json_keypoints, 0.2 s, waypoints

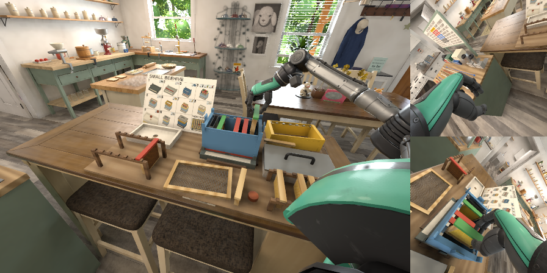R 459 -580 1145, 10 -13 -99, 81 59 1, 16, tips 15 30 124, 23 61 125, 6 62 125, -10 43 56, -22 42 51. L 367 394 1272, 0 0 -100, -100 -1 0, 25, tips 15 -26 125, 24 -67 126, 7 -67 126, -10 -40 66, -21 -39 59. Base. Head -36 32. Camera 90 -52 1419, 67 -49 -56, -58 -81 2
{"right": {"points": [446.8, -564.2, 1263.8, 444.3, -590.5, 1145.3, 473.8, -569.2, 1145.5], "thumb": [14.9, 30.4, 124.1], "index": [23.5, 61.4, 124.9], "middle": [6.2, 62.1, 124.7], "ring": [-9.8, 42.9, 55.6], "little": [-21.8, 41.8, 50.8]}, "left": {"points": [367.1, 393.9, 1391.7, 344.0, 393.4, 1271.8, 389.4, 393.9, 1271.6], "thumb": [15.5, -26.4, 124.6], "index": [23.7, -66.8, 125.8], "middle": [6.7, -66.9, 125.8], "ring": [-9.8, -40.0, 66.0], "little": [-21.4, -38.6, 59.3]}, "base": [0.0, 0.0, 0.000], "head": [-0.621, 0.558]}

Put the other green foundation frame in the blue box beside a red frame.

{"right": {"points": [446.7, -564.8, 1213.6, 450.3, -586.8, 1095.2, 468.2, -573.9, 1095.3], "thumb": [15.9, 37.6, 121.9], "index": [22.6, 57.2, 123.5], "middle": [6.0, 60.2, 123.3], "ring": [-10.0, 42.4, 56.2], "little": [-21.1, 41.0, 51.3]}, "left": {"points": [367.1, 393.7, 1391.7, 344.1, 393.6, 1271.7, 390.2, 393.5, 1271.7], "thumb": [15.4, -26.7, 124.6], "index": [23.7, -66.7, 125.8], "middle": [6.7, -66.8, 125.8], "ring": [-9.9, -40.2, 65.3], "little": [-20.6, -38.8, 58.9]}, "head": [-0.609, 0.558]}
